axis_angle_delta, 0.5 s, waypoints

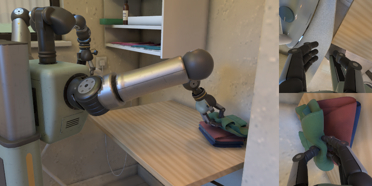R 585 -473 74, 42 -40 -81, -59 56 -58, 9, tips 0 -19 143, 23 -2 145, 0 8 145, -23 1 144. L 451 252 215, 4 0 -100, 1 -100 0, 40, tips 0 30 145, 23 -28 147, 0 -28 147, -23 -28 147. Camera -492 -871 499, 76 60 -26, 62 -78 1

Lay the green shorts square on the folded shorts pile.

right position: -0.6 0.7 -0.2; rotation: 1.00 -0.04 0.03 0.5; gripper: 0.0; thumb: 0.0 2.8 -1.5; index: 0.0 -1.4 -0.8; middle: 0.0 -1.4 -0.6; ring: 0.0 -1.1 -0.5
left position: 0.0 0.0 0.0; rotation: -0.94 -0.03 0.34 0.1; gripper: 4.0; thumb: 0.0 0.0 -0.1; index: 0.0 0.0 0.0; ring: 0.0 0.0 0.0
